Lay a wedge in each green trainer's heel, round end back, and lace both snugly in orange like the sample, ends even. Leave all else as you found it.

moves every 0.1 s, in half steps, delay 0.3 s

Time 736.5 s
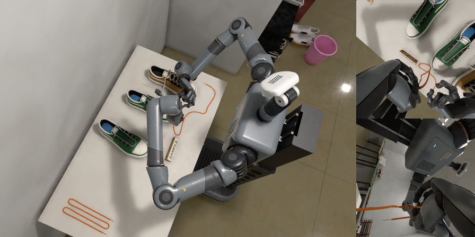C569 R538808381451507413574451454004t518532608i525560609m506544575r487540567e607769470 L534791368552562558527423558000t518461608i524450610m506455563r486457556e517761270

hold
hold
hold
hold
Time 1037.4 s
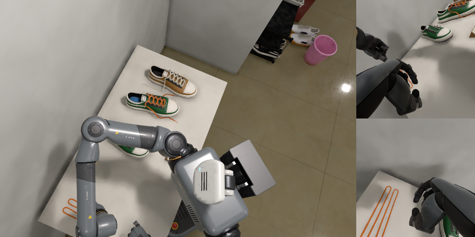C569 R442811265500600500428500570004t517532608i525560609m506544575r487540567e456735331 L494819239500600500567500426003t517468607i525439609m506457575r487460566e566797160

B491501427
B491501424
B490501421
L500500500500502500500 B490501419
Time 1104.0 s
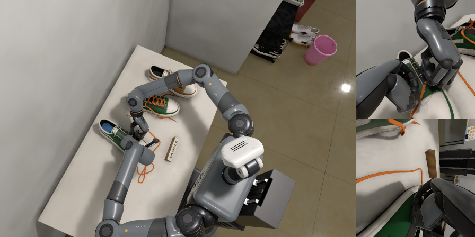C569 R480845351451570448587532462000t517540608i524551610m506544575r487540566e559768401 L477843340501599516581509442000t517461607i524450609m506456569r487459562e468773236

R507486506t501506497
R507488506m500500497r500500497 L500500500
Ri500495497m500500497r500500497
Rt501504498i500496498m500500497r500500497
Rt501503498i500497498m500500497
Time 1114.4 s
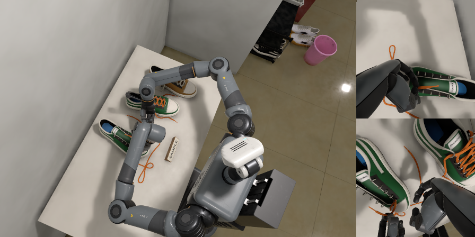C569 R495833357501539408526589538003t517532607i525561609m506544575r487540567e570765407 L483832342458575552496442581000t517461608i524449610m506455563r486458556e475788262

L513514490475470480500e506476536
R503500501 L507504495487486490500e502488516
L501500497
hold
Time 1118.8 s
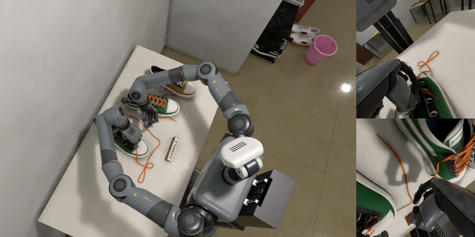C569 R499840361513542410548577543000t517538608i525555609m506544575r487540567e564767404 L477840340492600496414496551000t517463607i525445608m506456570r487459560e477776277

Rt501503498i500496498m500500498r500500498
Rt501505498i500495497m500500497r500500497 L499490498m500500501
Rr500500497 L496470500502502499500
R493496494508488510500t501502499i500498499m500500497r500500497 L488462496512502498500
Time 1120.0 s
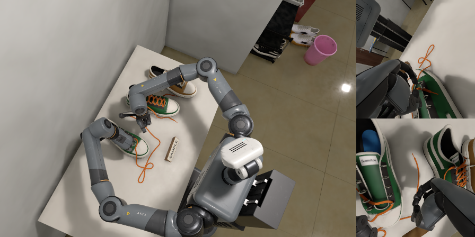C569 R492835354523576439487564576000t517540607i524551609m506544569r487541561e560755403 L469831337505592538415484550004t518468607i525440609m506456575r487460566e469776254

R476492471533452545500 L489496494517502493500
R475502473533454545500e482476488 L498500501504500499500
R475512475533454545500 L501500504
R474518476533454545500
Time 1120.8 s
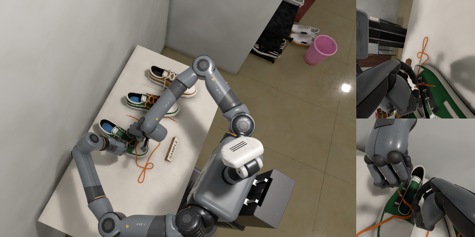C569 R479837343483598493414488549000t517540607i524551608m506544569r487541561e553748399 L464829336513580558415479547004t518468607i525440609m506456575r487460566e470780244

R488520507
R485508512t501503499i500497499r500500501
R484500513t501505499i500495498m500500498r500501499
R487498511m500500497r500501498
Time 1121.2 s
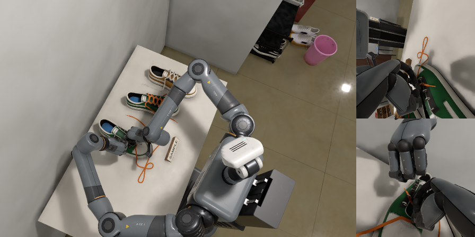C569 R476842343479598496412483545000t517540607i524551608m506544569r487541561e551752397 L464829336513580558415479547004t518468607i525440609m506456575r487460566e470780244

hold
Rm500500497r500501497
Rt501505498m500501498
Rm500501498
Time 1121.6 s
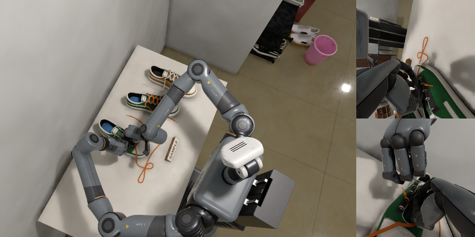C569 R474842345479598496412483545000t517540608i524551609m506544566r487542559e551752397 L464829336513580558415479547004t518468607i525440609m506456575r487460566e470780244

Rr500500499 L501510497500500504500
L504528494500498511500
L503538492499498513500
L502538495498498511500
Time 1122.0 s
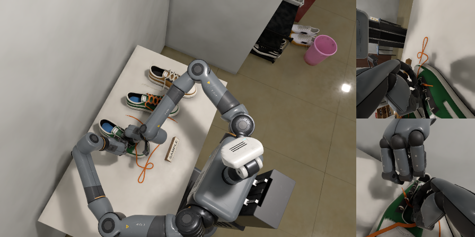C569 R474842345479598496413483545000t517540608i524551609m506545564r486543557e551752397 L464829336512580558415478547004t518468607i525440609m506456575r487460566e470780244

L503532503498498507500
L502526510
L501520513
L500516511
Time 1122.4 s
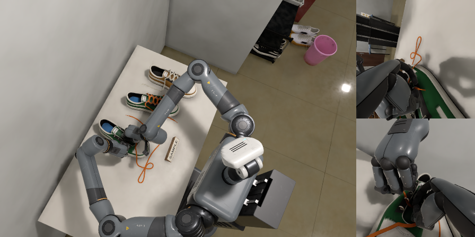C569 R474842345479598496413483545000t517541608i524551609m506545564r486543557e551752397 L465838335504582558416472546004t518468607i525440609m506456575r487460566e470782242

L501510508
hold
hold
hold
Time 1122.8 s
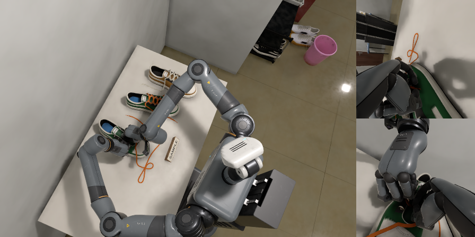C569 R474842345479598496413483546000t517541608i524551609m506545564r486543557e551752397 L465841337504582557416472546004t518468607i525440609m506456575r487460566e471783244

Lt500495500i500505500
hold
Li500505500
Lt500497500i500505500
Lt500498500i500505500
Lt500497500
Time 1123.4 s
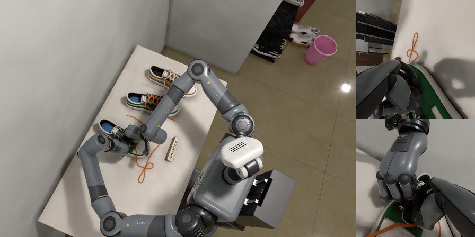C569 R474842345479598496413483546000t517541608i524551609m506545564r486543557e551752397 L465841337504582558416472546000t518464607i525444609m506456575r487460566e471783244

R503490501498500501500 Lt500497500i500504499
R505474502496502501500 Lt500496500i500505499
R513464499493506503500 L499496498503504503500t500496500
R519468495484514504500 L497488493507510508500t500498499i500502499
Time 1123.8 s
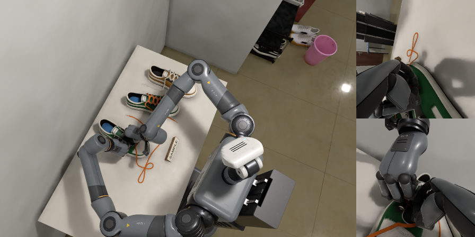C569 R474842345479598496413483546000t517541608i524551609m506545564r486543557e551751398 L465841337504582558416472546000t518462607i524449609m506456575r487460566e471783244

R524474491477522507500 L492482490517518515500t500497498i500503497m500500499
R527480487471528509500 L486484492525528520500t501494497i500506496m500500497r500500498
R527484487467530509500t501502499i500497498m500500501r500500501 L485486495529534525500t501494497r500500497
R527486487465532509500m500499502r500499502 L486486497532536526500m500500497
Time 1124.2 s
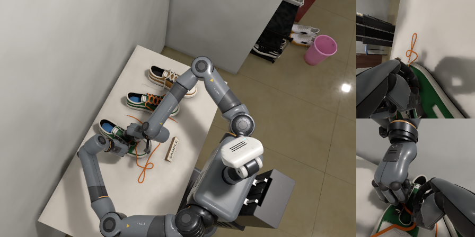C569 R477835344476596489417485554000t517541608i524551609m506545564r486543557e556750400 L464839337504579561420466549000t517461609i524449610m506456575r487460566e470782241

R522490489473524508500m500499503r500499503 L487486499532536526500m500500497r500500497
R510494494489512504500i500498499m500499503r500499503 L487482501534536526500m500500497r500500497
L489480500534536526500m500500497
R499500498m500500502 L490480502532536528500m500500497r500500497
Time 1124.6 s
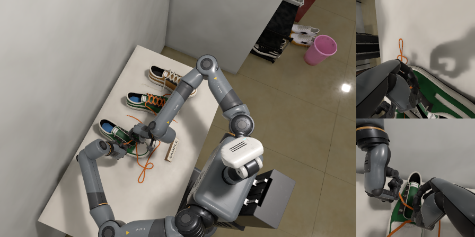C569 R482832341465590473432495573000t517540608i524551609m506544565r487542558e561753404 L461836336508565576442441557000t517461608i524450609m506456572r487460564e471781234

Rr500500501 L491480505532536528500m500500497
Rt500502499 L495478508532536526500m500500497r500499497
Rt500501499 L497480510532538526500m500500497
L495478510534538527500m500500497
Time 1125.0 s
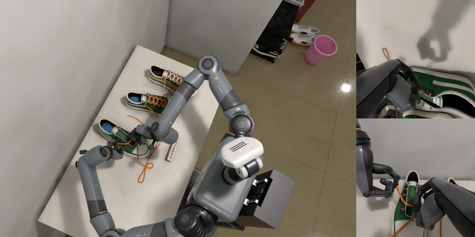C569 R483831340463588472434496575000t517540608i524551609m506544568r487541560e561754404 L459830337520545587476416549000t517461608i524450609m506456567r487460560e472781227

L495480510534536527500m500499498r500499499
Ri500499499 L498480511534536527500
L501478514534536527500r500499499
L502480516532536526500r500499499
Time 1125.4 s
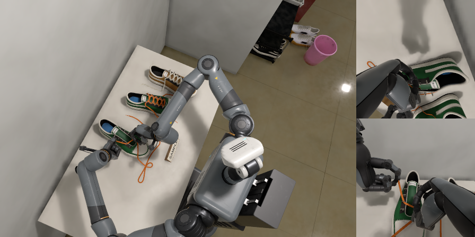C569 R483831341463588472434496575000t516540607i524551609m506544568r487542561e561754404 L459825340538530588506405530000t517461608i524450609m506456564r487459558e474784223

L502480516532536526500
L505480518534536527500
L505482518534536527500
L505482519532536528500
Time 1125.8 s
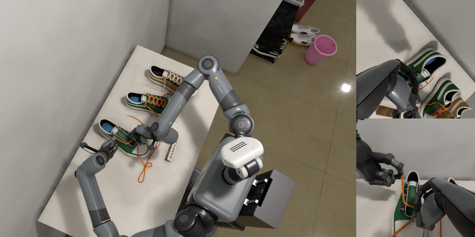C569 R483831341463588472434496575000t516540607i524551609m506544568r487542561e561754404 L460820343556518581530405501000t517461608i524450609m506455564r486458556e476788223

Rt501502499i500498499 L504486516526528522500
L503492507513514510500
hold
hold
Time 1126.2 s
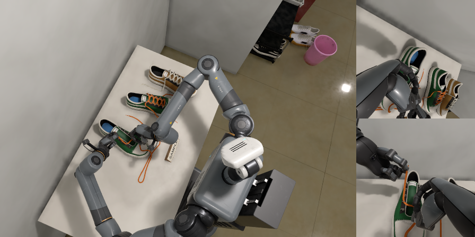C569 R483831341463588472434496575000t516540607i524551609m506544568r487542561e561754404 L461816346571514569543414473000t517461608i524450609m506455564r486458556e478793226

hold
hold
hold
hold
R497498503484514504500t501501499i500500499m500500501 L500500500
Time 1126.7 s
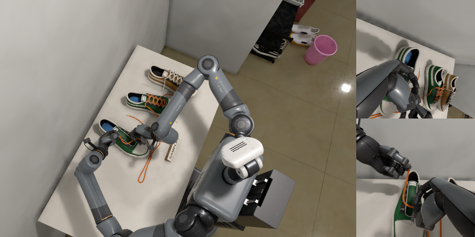C569 R483831341463588472434496575000t517540607i524551609m506544568r487542561e561754404 L461816346573514567544416469000t517461608i524450609m506455564r486458556e478794227

R492494507469528508500t500497500i500504500m500500503r500499503
R488492509463532510500t500493500i501509500m500500505r500499505
R488492509466532511500t500492501i501509500m500500505r500499505
R490494508466534511500 L500500500
R490494508465534509500t500497500m500500502
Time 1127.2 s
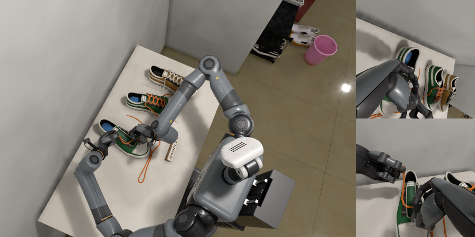C569 R481830341454580463447508584000t517538607i525555609m506544571r487541564e564757405 L461816346573514567544416469000t517461608i524450609m506455564r486458556e478794227

R490494506465532509500e510518503
R490494506465532509500t501500500
R490494506466534511500
R490494506466534511500
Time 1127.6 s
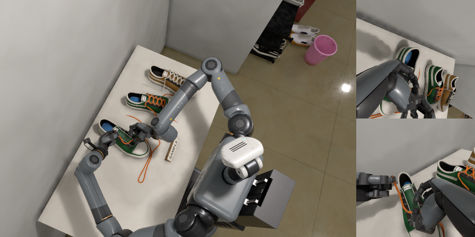C569 R478828343438566457468528590004t517532607i525561609m506544575r487540566e567762406 L461816346573514567544416469000t517461608i524450609m506455564r486458556e478794227

R491494504464532512500
R491494504463532510500
R489494504465532509500
R488494502465532509500
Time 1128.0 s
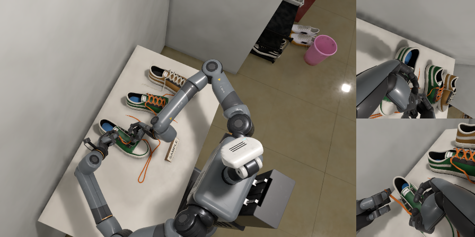C569 R475826344422548459487550585004t518532608i525561609m506544575r487540566e569768406 L461816346573514567544416469000t517461608i524450609m506455564r486458556e478794227

R488494502466532511500
R491494504468532510500
R494496502479520506500
R498498501
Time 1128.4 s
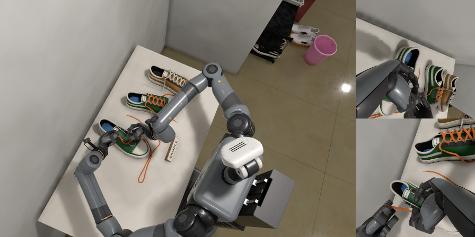C569 R472824345411532469501571570004t518532608i525561609m506544575r487540566e570774405 L461816346573514567544416469000t517461608i524450609m506455564r486458556e478794227

hold
hold
R487504494
R473508491
R470508488
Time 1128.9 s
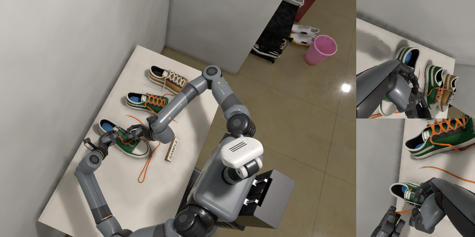C569 R472823346407527474505578563004t518532608i525561609m506544575r487540566e571777405 L461816346573514567544416469000t517461608i524450609m506455564r486458556e478794227

R472508489
R476506492
R479506495
R488504496
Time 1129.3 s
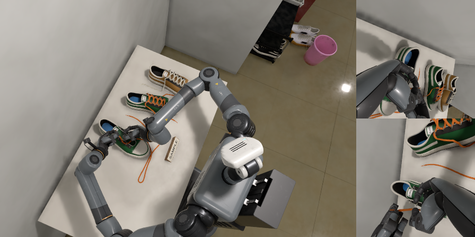C569 R466825344407527474505577563004t518532608i525561609m506544575r487540566e566779402 L461816346573514567544416469000t517461608i524450609m506455564r486458556e478794227

hold
hold
hold
Rt500505500i500495500
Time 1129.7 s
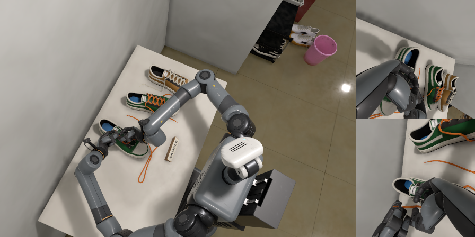C569 R463826343407527474505577563004t518532608i525561609m506544575r487540566e563780401 L461816346573514567544416469000t517461608i524450609m506455564r486458556e478794227

hold
hold
Rt500503500i500495500
Rt500503500i500495500
Rt500503500i500495500
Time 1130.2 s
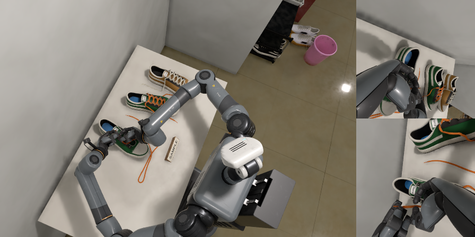C569 R463826343407527474505577563000t518536608i525556609m506544575r487540566e563780401 L461816346573514567544416469000t517461608i524450609m506455564r486458556e478794227

Rt500504500i500495500
Rt500505500i500495499
Ri500494498
Rt500504497i500496497
Rt500506496i499493495m500500497r500500497
Rt500507496
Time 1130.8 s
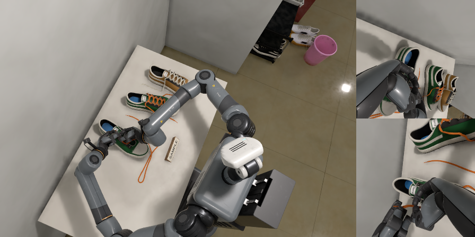C569 R463826343407527474505577563000t518538609i524552610m506544575r487540566e563780401 L461816346573514567544416469000t517461608i524450609m506455564r486458556e478794227

Rm500500497r500500497
R499502498m500500497r500500497
R501504497m500500497r500500497
R502502499m500500497r500500497
Rm500500497r500500497
Rm500500497
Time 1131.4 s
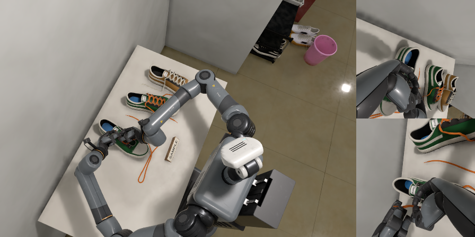C569 R463826343407527474505577563000t518538609i524552610m506544571r487540562e563780400 L461816346573514567544416469000t517461608i524450609m506455564r486458556e478794227

Rm500500497r500501497
Rm500500497 Lt501495497i500504497m500500501r500500501
Rm500500497 Lt500500498i500498498m500501505r500501504
Rm500501498r500501499 Lt501505499i501492499m500500506r500501505
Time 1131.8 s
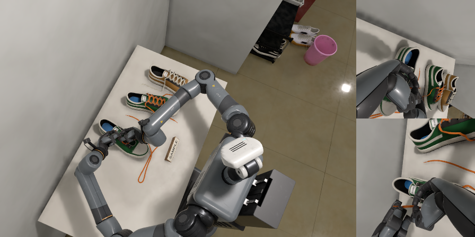C569 R463826343407527474505577563000t518538609i524552610m506544566r487541558e563780401 L461816346573514567544416469000t517461608i524450609m506455564r486458556e478794227

Lt500507500i501490500m500502508r500503507
Rr500501499 Lm500501507r500502507
Lm500500505r500501505
Rr500501500 Lt500501500
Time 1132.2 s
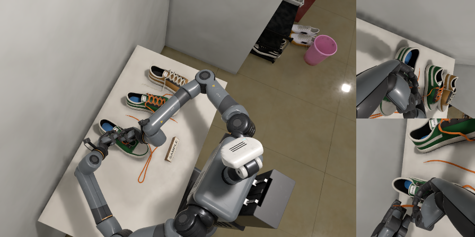C569 R463827343407527474505577563000t518538609i524552610m506545564r487542557e563780401 L461816346573514567544416469000t517464607i525444608m506456570r487459561e478794227

hold
L495500491497500499500
L484500476495502498500
R506500498498510490500 L482504460485502495500
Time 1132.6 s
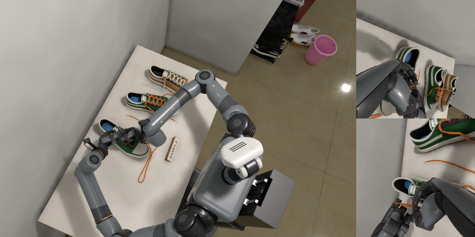C569 R463826343407527474505577563000t518538609i524552610m506545564r486543556e563780401 L461816346573514567544416469003t517468608i525439609m506456575r487460566e478794227

R516502492496526474500 L493514449469502493500
R523504487494536464500 L503522441457504489500
R525504486493538460500 L511528435449504485500
R524504489492540458500 L517532440444504483500
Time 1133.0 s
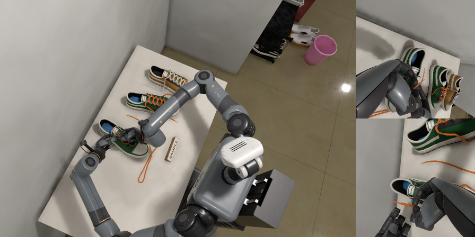C569 R465827343408535482517578561000t518538609i524552610m506545564r486543557e560781399 L459818339574519564541411480003t517468608i525439609m506456575r487460566e476790224

R524504489494540457500 L524536450442504482500
R524508489494540457500e447488456 L529540463440506483500
R522512489492540458500e446468461 L536546475440506485500
R521516492493540460500e449460462 L539548485442506484500
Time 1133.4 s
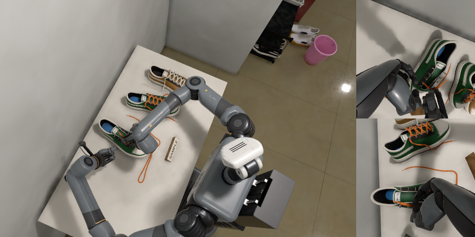C569 R470829340421561504556569546000t518538609i524552610m506545564r486543557e549782390 L462825325579533552529406516003t517468608i525439609m506456575r487460566e473782225

R521518494495540459500e456462463 L541548489442506484500
R519518495492540458500e460466462 L531536492454504488500
R519520493492540458500e463470461 L516518496
R515514494494530468500e476482471
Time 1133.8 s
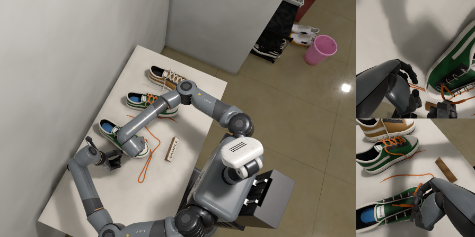C569 R476833339447583521585549521000t518538609i524552610m506545564r486543557e538775382 L470835320585541533519418554003t517468608i525439609m506456575r487460566e470781238

R507506495497514486500e491492488
hold
R501500502
hold
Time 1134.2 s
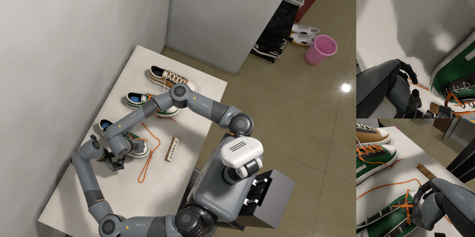C569 R480836338472593526596529500000t518538609i524552610m506545564r486543557e533771376 L472838319586542528518423561003t517468608i525439609m506456575r487460566e470782241

hold
hold
R500508496
R502516495e496496495 L502498499498500501500
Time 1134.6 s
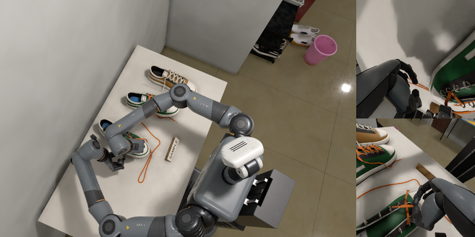C569 R480836338472593525596529500000t518538609i524552610m506545564r486543557e533771376 L472838320586542528518423561003t517468608i525439609m506456575r487460566e470782241

R501512497e496496495
L500500500
hold
hold
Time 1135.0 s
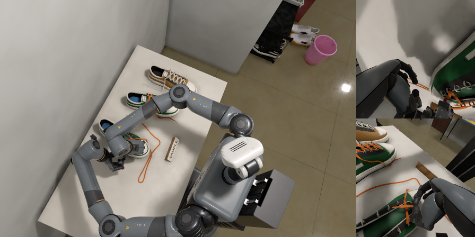C569 R480839337472593526596529500000t518538609i524552610m506545564r486543557e532770375 L472837319586543528518423562003t517468608i525439609m506456575r487460566e470781241

hold
R497500503 L494500500
R494500507 L487500499
R493500509 L484500498
R494500511499502498500 L486500497
